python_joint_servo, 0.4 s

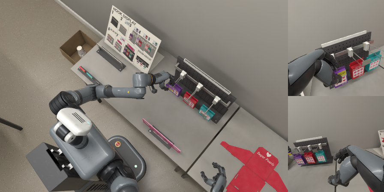R joints 26 129 -64 104 -154 -45 -53, 420 -452 301, 17 72 -67, 98 -16 7, 53, tips 16 12 124, 27 82 125, 6 82 125, -13 40 66. L joints 26 19 -34 118 9 -80 64, 581 12 275, 16 -40 -90, -99 -11 -13, 23, tips 17 -27 124, 25 -66 125, 6 -67 124, -13 -40 66. Torso joints 695. Base. Camera 176 -340 1584, 19 29 -94, 76 -65 -5
right.servo_j([0.446, 2.255, -1.112, 1.809, -2.692, -0.789, -0.919])
right.gripper.move(0.053)
right.move_thumb(0.016, 0.012, 0.124)
right.move_index(0.027, 0.082, 0.125)
right.move_middle(0.006, 0.082, 0.125)
right.move_ring(-0.013, 0.040, 0.066)
left.servo_j([0.456, 0.337, -0.588, 2.055, 0.161, -1.401, 1.108])
left.gripper.move(0.023)
left.move_thumb(0.017, -0.027, 0.124)
left.move_index(0.025, -0.066, 0.125)
left.move_middle(0.006, -0.067, 0.124)
left.move_ring(-0.013, -0.040, 0.066)
torso.move(0.695)
base.move(0.000, 0.000, 0.000)

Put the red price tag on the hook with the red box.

right.servo_j([0.446, 2.256, -1.112, 1.811, -2.692, -0.788, -0.918])
right.gripper.move(0.054)
right.move_index(0.026, 0.082, 0.124)
right.move_ring(-0.013, 0.040, 0.067)
left.servo_j([0.417, 0.410, -0.442, 2.171, 0.308, -1.533, 1.030])
left.gripper.move(0.025)
left.move_thumb(0.017, -0.026, 0.124)
left.move_index(0.025, -0.067, 0.125)
